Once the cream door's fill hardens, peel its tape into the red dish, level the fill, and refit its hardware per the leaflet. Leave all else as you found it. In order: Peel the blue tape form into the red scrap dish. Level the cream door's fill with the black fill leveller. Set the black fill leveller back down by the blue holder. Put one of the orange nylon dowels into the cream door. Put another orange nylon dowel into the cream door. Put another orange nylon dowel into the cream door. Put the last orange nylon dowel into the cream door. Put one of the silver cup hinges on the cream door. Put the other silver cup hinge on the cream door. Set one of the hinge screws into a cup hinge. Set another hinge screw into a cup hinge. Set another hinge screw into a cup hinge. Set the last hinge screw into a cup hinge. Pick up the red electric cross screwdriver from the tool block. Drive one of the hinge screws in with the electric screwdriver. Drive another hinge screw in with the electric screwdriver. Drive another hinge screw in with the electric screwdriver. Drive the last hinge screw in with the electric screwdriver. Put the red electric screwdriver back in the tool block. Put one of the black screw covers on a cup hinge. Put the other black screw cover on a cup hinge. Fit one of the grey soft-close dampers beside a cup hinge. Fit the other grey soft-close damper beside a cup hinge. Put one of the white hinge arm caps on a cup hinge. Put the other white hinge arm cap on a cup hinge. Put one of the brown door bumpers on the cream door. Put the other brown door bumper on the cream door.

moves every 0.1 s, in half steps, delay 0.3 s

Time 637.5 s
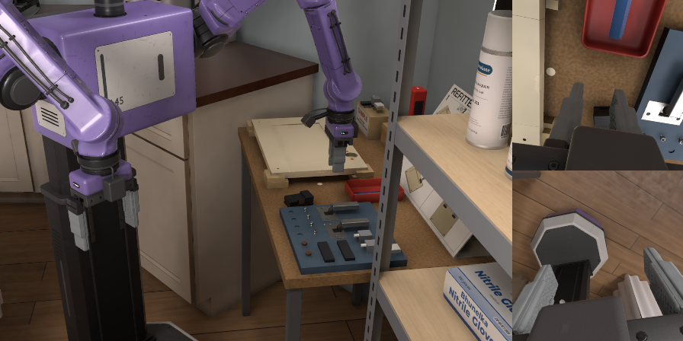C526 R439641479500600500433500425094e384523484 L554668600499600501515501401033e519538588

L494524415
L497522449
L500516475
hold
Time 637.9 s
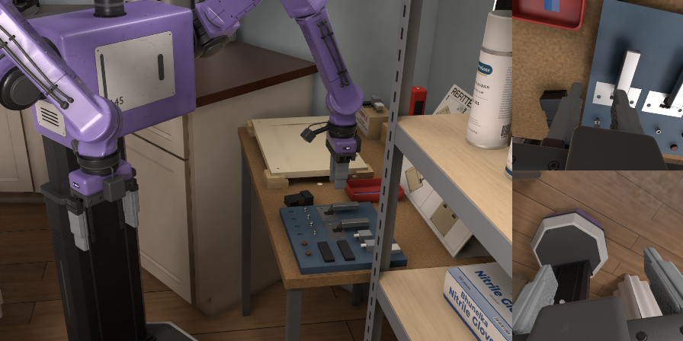C526 R439642479500600500433500425094e384523484 L553669579500600501516501401033e513541576

L500502497
hold
hold
L500518500
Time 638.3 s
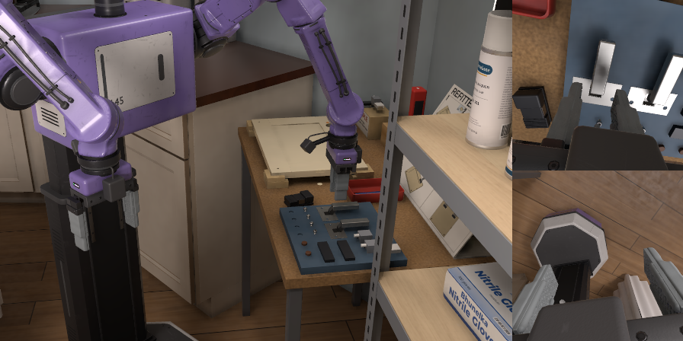C526 R439641479500600500433500425094e384523484 L553672575500600500515500401033e513543574

L500536500
L500550500
L500552500
L500540500
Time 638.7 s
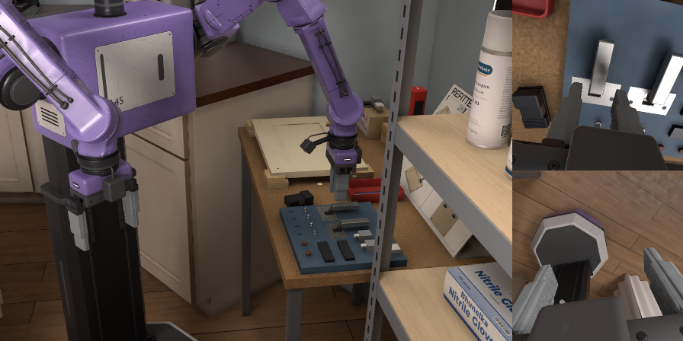C526 R439641479500600500433500425094e384524484 L553673575500600500515500401033e514544574

L499526499
hold
L499506501
L500502500
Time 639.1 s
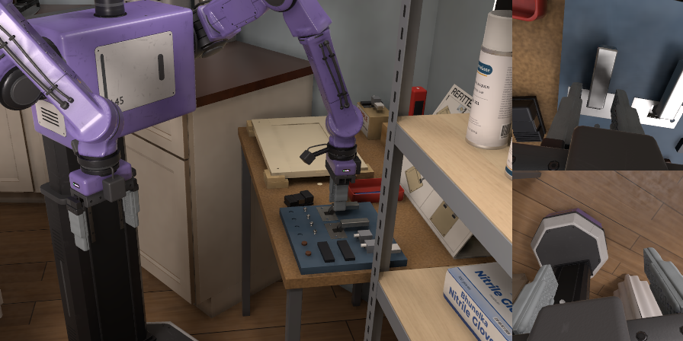C526 R439642479500600500433500425094e384523484 L553680575500600500515500401033e518549574

L500502500500500500467
L500500500
hold
hold
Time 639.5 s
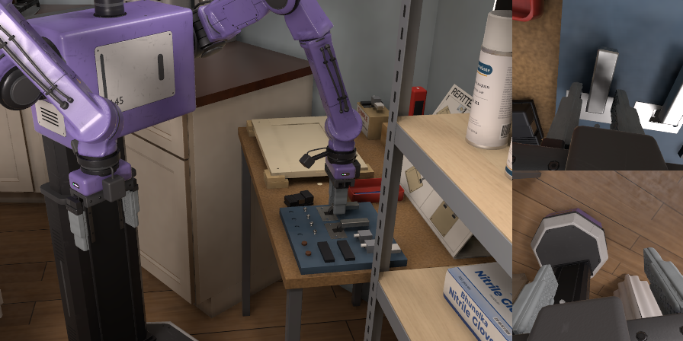C526 R439641479500600500433500425094e384523484 L553681575500600500515500401033e519550574

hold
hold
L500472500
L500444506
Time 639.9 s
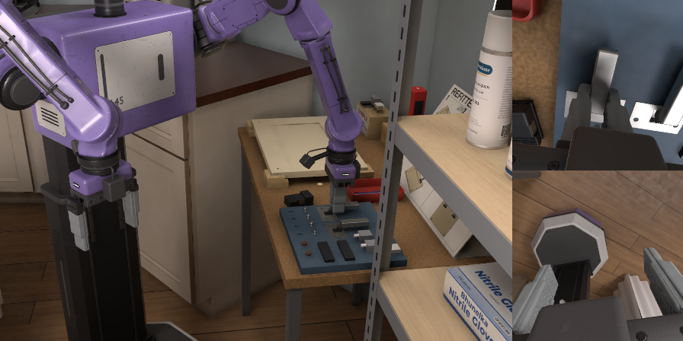C526 R439642479500600500433500425094e384524484 L553681575500600500515500401017e519550574

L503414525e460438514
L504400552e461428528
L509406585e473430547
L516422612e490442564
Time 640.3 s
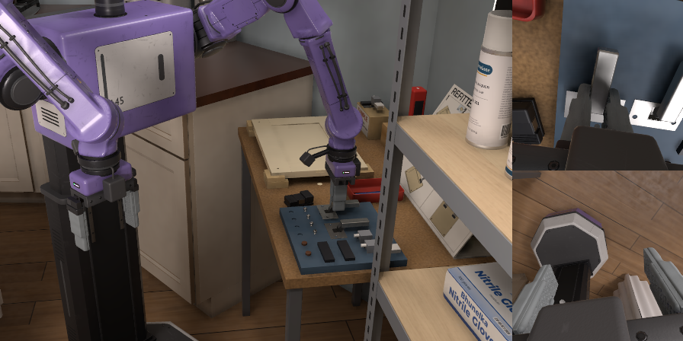C526 R439642479500600500433500425094e384524484 L553677575500600500515500401017e516545575

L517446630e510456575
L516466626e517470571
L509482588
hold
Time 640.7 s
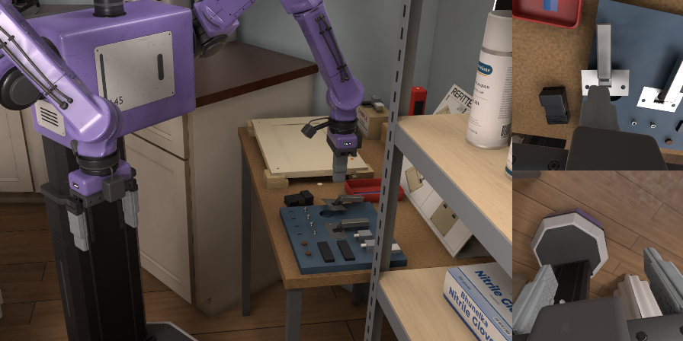C526 R439642479500600500433500425094e384524484 L555663587500600500515500401000e513535584

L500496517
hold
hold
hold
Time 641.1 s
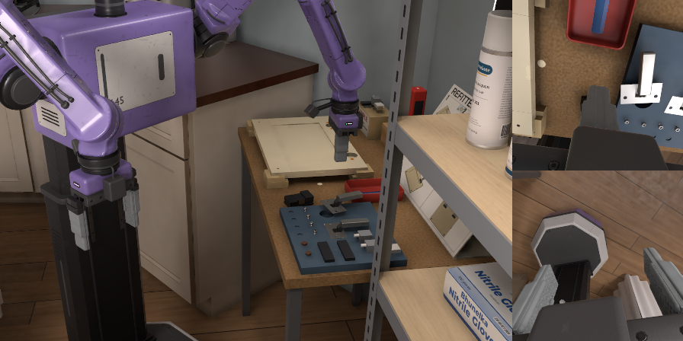C526 R439641479500600500433500425094e384524484 L556660600500600500515500401000e515533590

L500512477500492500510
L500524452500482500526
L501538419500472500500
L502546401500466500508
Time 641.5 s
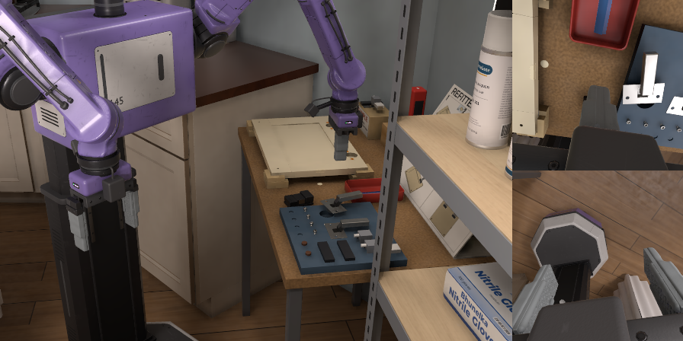C526 R439641479500600500433500425094e384523484 L556660601500600500515500401000e515533589

L501544402500466500500
L500538418499472499500
L500526446497482500500
L500514472497490500500
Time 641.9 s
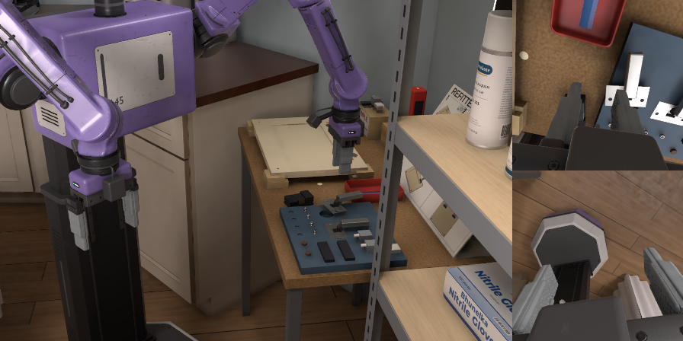C526 R439641479500600500433500425094e384523484 L557665590500600501529501404034e514539580

hold
hold
hold
hold
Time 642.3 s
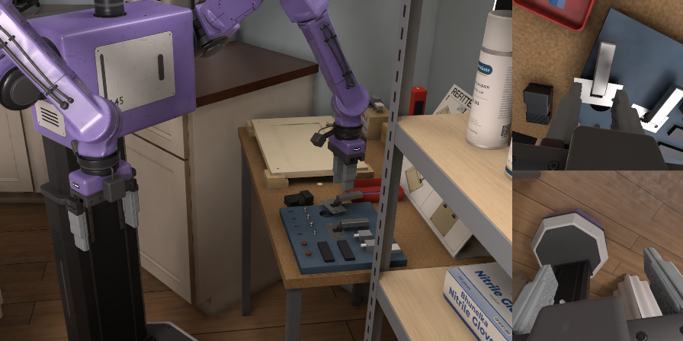C526 R439641479500600500433500425094e384523484 L557669581500600500539500408034e514542576

L500518500
L500536500
L500550500
L500550500
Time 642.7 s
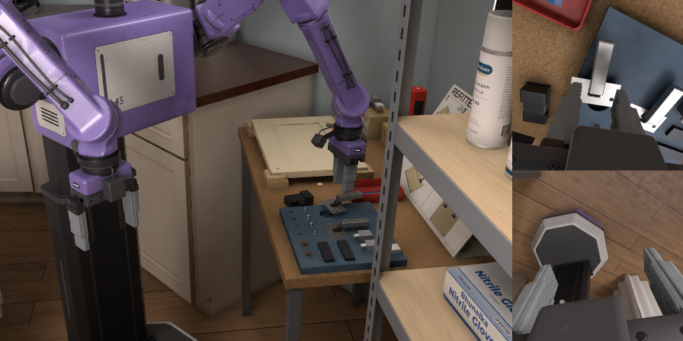C526 R439642479500600500433500425094e384523484 L557669581500600500539500408034e514542576

L499540501
L500526500
hold
L500506500501500499500
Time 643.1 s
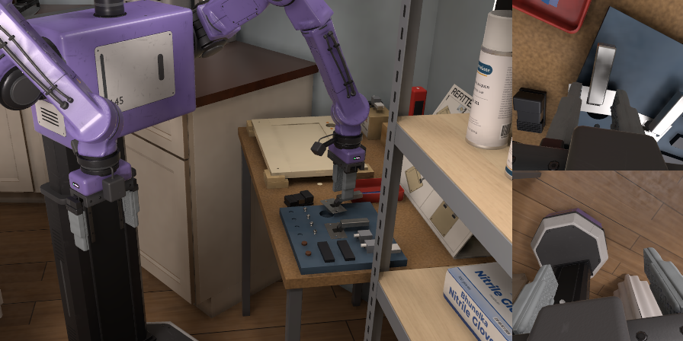C526 R439642479500600500433500425094e384523484 L557676581500600500539500408034e519547577

hold
L500502500500500500466
L500500500500500500500
hold
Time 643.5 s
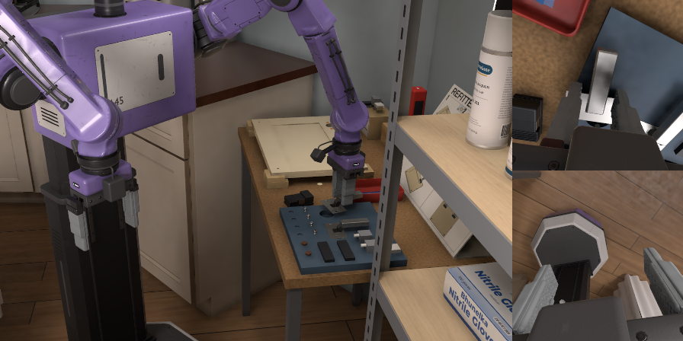C526 R439641479500600500433500425094e384523484 L557679581500600500539500408034e520549576

hold
hold
hold
L499472501
